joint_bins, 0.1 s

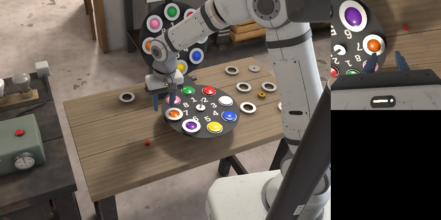R joints -38 22 113 0 45 28, 436 290 116, 0 0 -100, -16 99 0, 45. Torso joints 450. Camera -356 446 847, 72 -15 -68, -18 -98 2

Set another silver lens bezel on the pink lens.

126 136 115 127 130 148 169 128
